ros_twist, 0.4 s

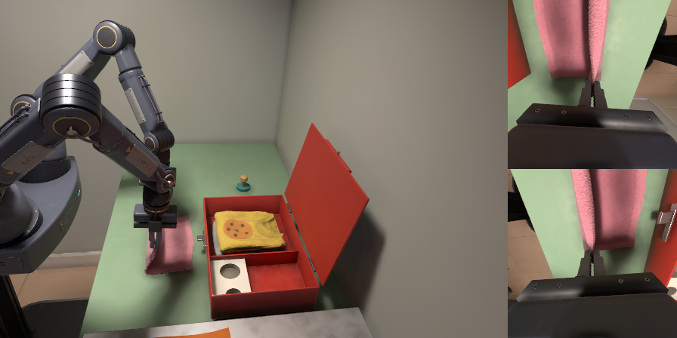R 416 -134 93, -9 0 -100, 100 0 -9, 4. L 409 67 94, -9 0 -100, -100 0 9, 4. Base. Camera 510 -936 815, 18 84 -51, 98 -17 7

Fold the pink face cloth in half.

right_twist: {linear: {x: 0.059, y: 0.000, z: -0.020}, angular: {x: -0.01, y: 0.15, z: 0.00}}
right_gripper: {position: 0.000}
left_twist: {linear: {x: 0.059, y: 0.001, z: -0.020}, angular: {x: 0.00, y: 0.13, z: 0.00}}
left_gripper: {position: 0.002}
cmd_vel: {linear: {x: 0.000, y: 0.000}, angular: {z: 0.000}}
